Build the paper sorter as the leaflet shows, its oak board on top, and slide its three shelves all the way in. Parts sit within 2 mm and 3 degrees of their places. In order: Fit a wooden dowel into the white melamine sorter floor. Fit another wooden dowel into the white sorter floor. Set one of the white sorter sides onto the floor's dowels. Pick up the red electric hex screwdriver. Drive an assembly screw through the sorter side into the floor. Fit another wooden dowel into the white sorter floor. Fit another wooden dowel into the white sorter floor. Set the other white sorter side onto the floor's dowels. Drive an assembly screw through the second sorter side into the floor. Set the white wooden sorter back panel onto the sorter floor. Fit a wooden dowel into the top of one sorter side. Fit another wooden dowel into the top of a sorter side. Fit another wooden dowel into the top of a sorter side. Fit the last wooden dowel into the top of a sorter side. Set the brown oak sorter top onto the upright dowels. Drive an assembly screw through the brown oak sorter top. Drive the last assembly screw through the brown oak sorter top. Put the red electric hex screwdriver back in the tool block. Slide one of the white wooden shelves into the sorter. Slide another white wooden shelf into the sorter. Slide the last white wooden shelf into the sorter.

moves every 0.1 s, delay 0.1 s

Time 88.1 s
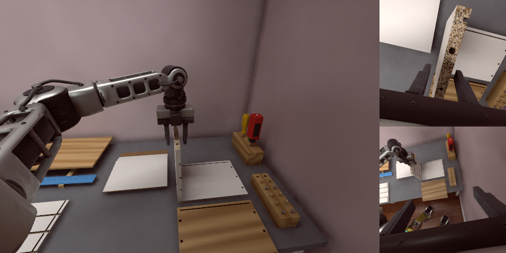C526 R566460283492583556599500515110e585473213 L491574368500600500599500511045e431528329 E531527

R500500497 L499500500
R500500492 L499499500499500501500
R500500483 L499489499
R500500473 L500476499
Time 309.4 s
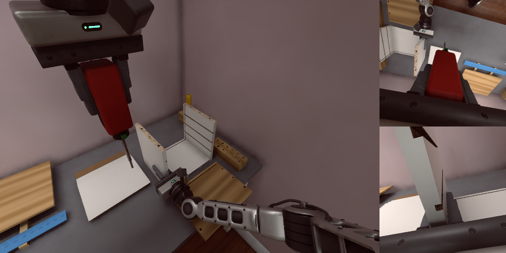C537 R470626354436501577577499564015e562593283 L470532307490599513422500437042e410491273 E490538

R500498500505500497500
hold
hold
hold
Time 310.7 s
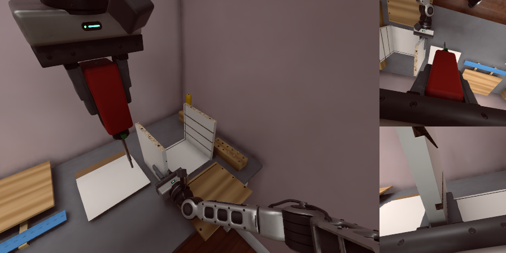C537 R470626354437500577577498563015e562593283 L470532307490599513422500437042e410491273 E490538

R500500500499500500500
hold
hold
R500501499
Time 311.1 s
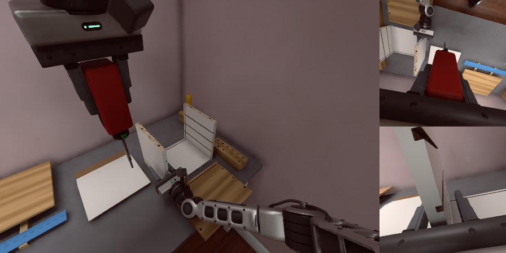C537 R470626354437500577577499563045e562593283 L470532307490599513422500437042e410491273 E490538

R502502496
R506503492499500501500
R512503486
R518500480499499500500
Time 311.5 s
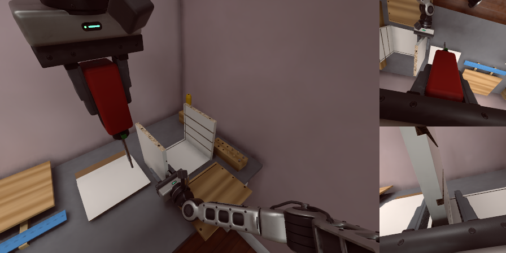C537 R471627352437500577577499563045e563593282 L470532307490599513422500437042e410491273 E490538

R522498474500499499500
R525497472e532499487
R525494472e532497488
R524488473500500500500
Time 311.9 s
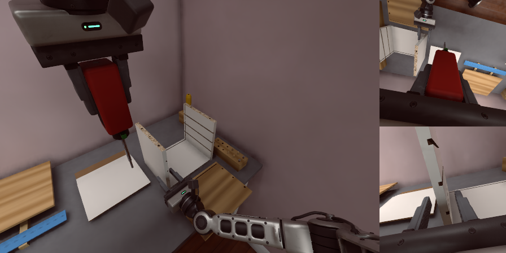C537 R480626342436501577577499564045e575594276 L470532307490599513422500437042e410491273 E490538

R524479475
R524470477
R523466479
R522467480e531482493
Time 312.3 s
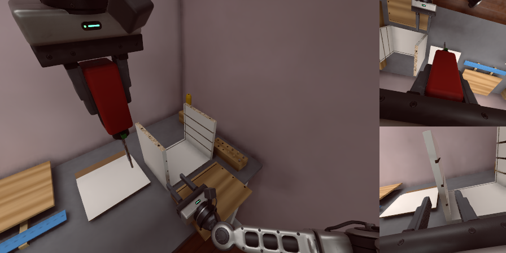C537 R490618330436502577577499564045e590591270 L470532307490599513422500437042e410491273 E490538

R518473485
R511482491
R505491495
hold
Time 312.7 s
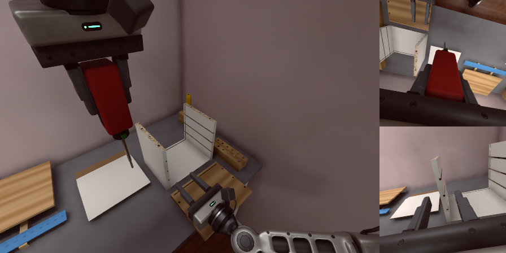C537 R498607324436502577577499564045e600584267 L470532307490599513422500437042e410491273 E490538

hold
R500500500
hold
B499500503
B496500511
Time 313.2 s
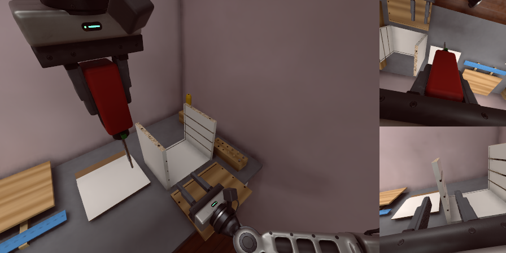C537 R498606323436501577577499564045e601584267 L470532307490599513423500437042e410491273 E490538

B491500523
B486500534
R499499499 B482499545
B479499554
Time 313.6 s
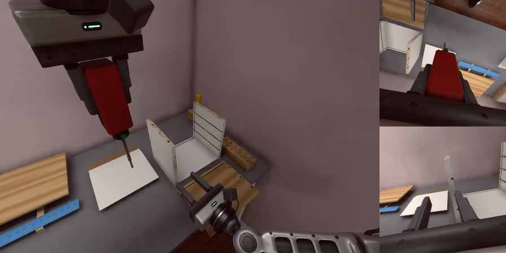C537 R498606323436501577577499564045e602584266 L470532307490599513423500437042e411491275 E490538

L500499499 B476499562
L499499499 B474498568
B472498574
R500500500500499500500 B470498577
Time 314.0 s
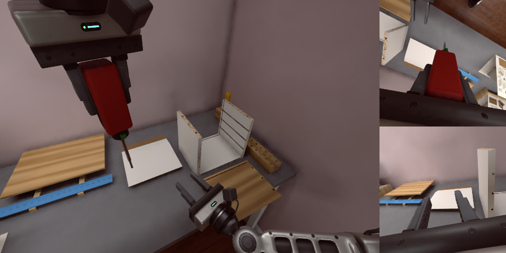C537 R498606323436501577577499564045e602584266 L470532307490599513423501437042e411491277 E490538

B469498579
B470497579
B471497577
B472498573
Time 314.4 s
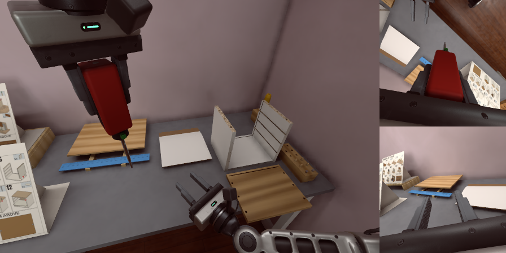C537 R498606323435501576576499565045e602584266 L470532307490599513422501437042e411491277 E490538

B474499568
B476499562
B479499554
B483499545
